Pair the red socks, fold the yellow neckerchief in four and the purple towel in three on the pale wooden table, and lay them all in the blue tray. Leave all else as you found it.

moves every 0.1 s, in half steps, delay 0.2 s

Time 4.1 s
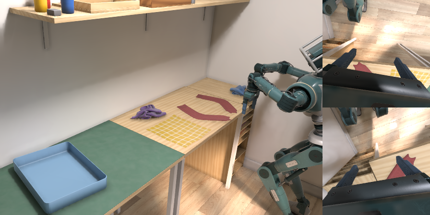C525 R683712778501600500433501426110e743666823 L650702691500600501432501426110e674655620

hold
R500496500 L500496500
R500484500e500484500 L500484500e500484500
R500470500e500468500 L500470500e500466500
R500458500e500458500 L500458500e500456500
R500448500e500452500 L500448500e498458501
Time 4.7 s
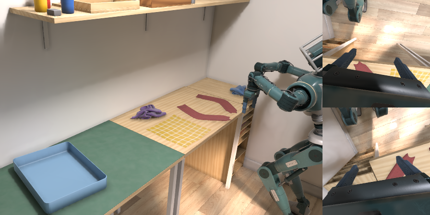C525 R683709778501600500433501426110e743664823 L650700691500600501432501426110e674653620

R500446500e500452500 L500446500e498458501
R500452500e500454500 L500452500e498458501
R500456500e500456500 L500456500e500456500
R500460500e500458500 L500458500e500456500
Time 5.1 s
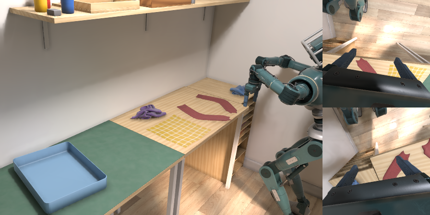C525 R683698778501600500433501426110e743654823 L650688691500600501432501426110e674644620

R500458500e500458500 L500458500e500456500
R500458500e500458500 L500458500e500456500
R500464500e500460500 L500464500e502456499
R500476500e500468500 L500476500e502460499
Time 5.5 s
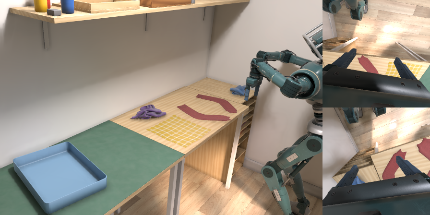C525 R683688778501600500433501426110e743644823 L650679691500600501432501426110e674634620

R500490500 L500490500e502478499
hold
hold
hold
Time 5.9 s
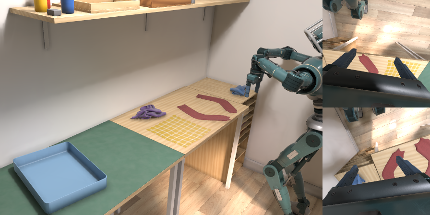C525 R683684778501600500433501426110e743638823 L650674691500600501432501426110e674626620

hold
R492508506500502500460 L515512531500496500460
R484516512498502501460 L529524564498490501460
R478522515498502501460 L535532576498488501460
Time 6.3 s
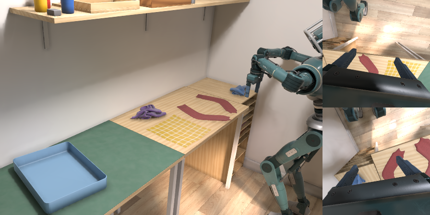C525 R683684778501600500433501426110e743638823 L650674692500600501433500426110e674627620

R477522516499502503460 L534532575498488501460e419624589
R476522514499502503460 L539532579498488501460e433582600
R476524519498504501460 L547534591498488501460e440548610
R474526519498504501464 L553538594498486501464e450524611
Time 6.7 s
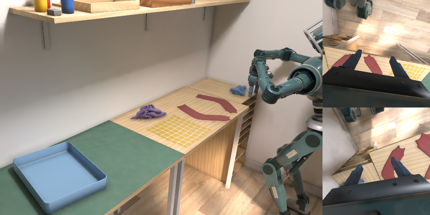C525 R678689781499600499431499427077e742640822 L658681709499600499439499420077e657650635

R472528520499504503500 L559540593498486501500e457506612
R472528520499504503500 L567538587500486500500e467488610
R472528520499504503500 L576538583500484500500e474478611
R472528520499504503500 L580540577500484500500e485476614
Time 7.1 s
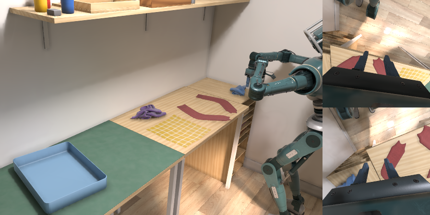C525 R672695785499600498429498430041e741643821 L670690729498600497448497415041e645656660

R472528520497504504500 L587540569498484501500e494492619
R471526519 L593540562500484500500e508508621
R471526519499504503500 L595538558500486500500e521508621
R473526518499504503500 L594536554499486498500e529508613
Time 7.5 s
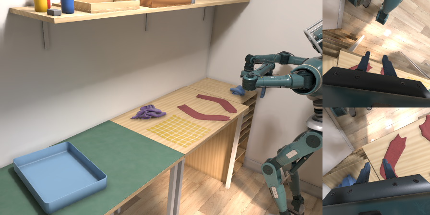C525 R666701790497600496427495432036e739647819 L689698744497600495458494409036e641653687

R476524519 L588534548499488498500
R479520517499502503500 L575528539500490500500
R485514510 L554520529500492500500
R491508504500502500500 L536514518499494498500
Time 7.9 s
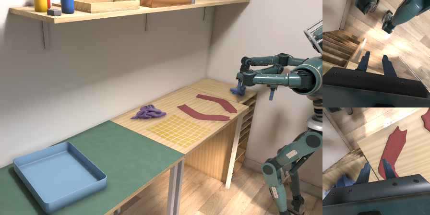C525 R660707794496600496426494433036e736649815 L708706755497600493467493406036e648655712

R496504502500502500500
L503500501
L500498500502500499500
L500500500
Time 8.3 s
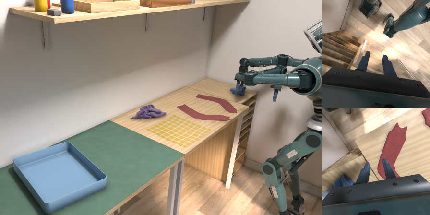C525 R658708795495600495425493434036e735651813 L715708758498600493470492405036e653658721

hold
B501501500
B504504501
B508508502
R498500501 B513513504
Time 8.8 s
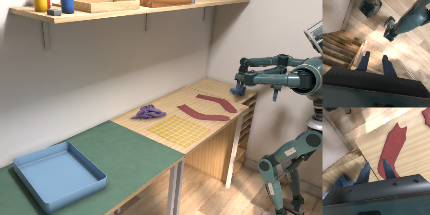C525 R658708795495600495425493434036e735651814 L715708759498600493470493405036e653658721

B517518505
B521522506
B524526506
B528529507
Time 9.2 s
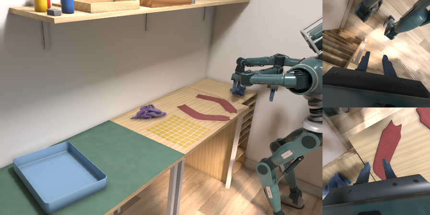C525 R650708793495600495426493433036e726651813 L707708758498600493471493404036e645658719

B531532508
B532534509
B533535509
B535536510
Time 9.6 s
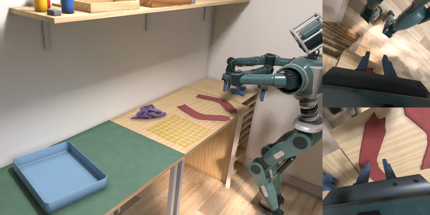C525 R631708790495600495427493432036e707651811 L688708755498600493474493404036e627658715

B535537510
B534536509
B534535509
B533534509
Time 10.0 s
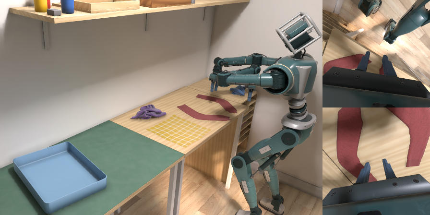C525 R606708784495600495429493430036e682651807 L665708751499600493476493403036e605658710

B531533508
B529530508
B526527507
B522523506
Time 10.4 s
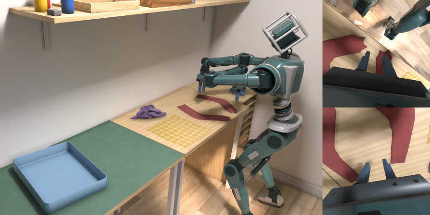C525 R583708778495600495431493428036e658651804 L643708747499600493479493402036e585658704

B518519505
B513514504
B509510503
B506506501
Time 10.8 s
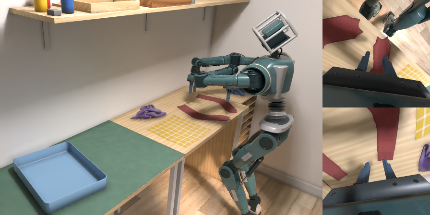C525 R567708774496600495433493427036e642651801 L627708744499600493481493402036e570658699

hold
hold
hold
hold
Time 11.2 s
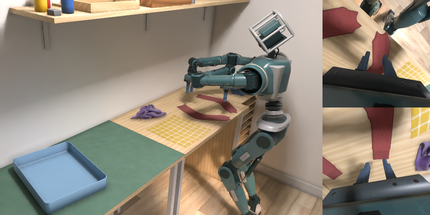C525 R563708772496600495433493426036e637651800 L623708743499600493481493402036e566658698

hold
hold
hold
R499540498 L500540500
R499580498 L499580498
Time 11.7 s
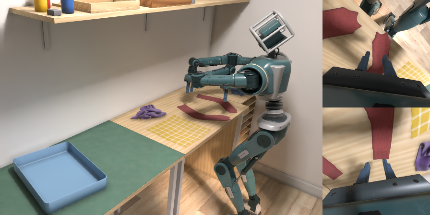C525 R563708772495600495433493426036e637651800 L623708743499600493481493402036e566658698

R497592499 L497590499
R497582499 L498582501
R499566498 L500566500
R499546498 L499546498
